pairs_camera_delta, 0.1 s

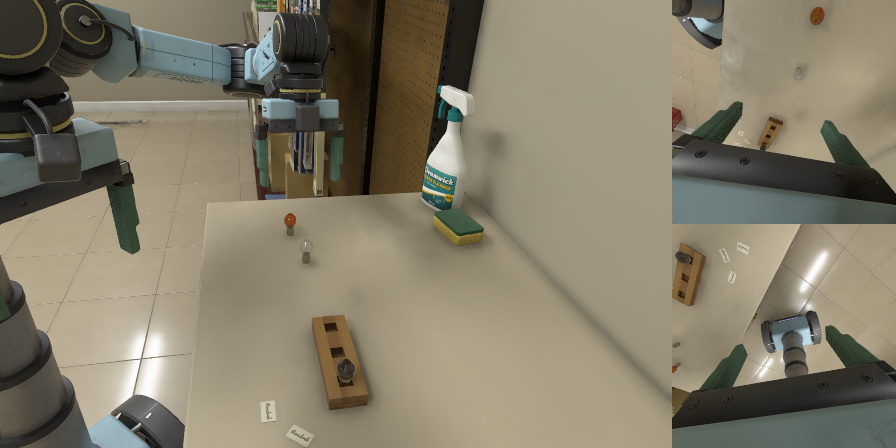R -240 39 411, -4 86 50, -56 40 -73, 110. L -57 -78 746, -1 95 31, 92 -11 37, 110. Camera 492, 4 -86 -50

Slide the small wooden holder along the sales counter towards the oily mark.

R: position x=+0 y=+0 z=+0 | L: position x=-1 y=+10 z=-25 rotation rx=-1.1 ry=+7.3 rz=+1.2
